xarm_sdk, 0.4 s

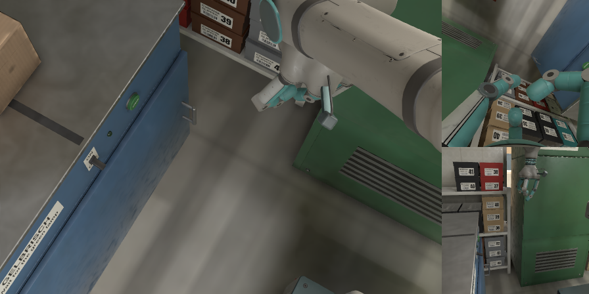R 394 417 874, 0 5 -100, 0 100 5, 18, tips 0 0 179, 25 14 132, -25 14 132. Camera -30 365 1695, 32 13 -94, 49 -87 4
arm.set_servo_cartesian([394.4, 417.2, 873.7, 176.9, 0.0, 180.0])
arm.set_gripper_position(84)
arm.move_thumb(0.0, 0.0, 179.1)
arm.move_index(24.8, 14.0, 132.3)
arm.move_middle(-24.6, 14.1, 132.5)

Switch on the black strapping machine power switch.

arm.set_servo_cartesian([340.4, 458.1, 836.7, 164.3, 0.1, 179.9])
arm.set_gripper_position(85)
arm.move_thumb(0.0, 0.3, 178.5)
arm.move_index(24.6, 14.1, 133.0)
arm.move_middle(-24.9, 14.2, 132.8)
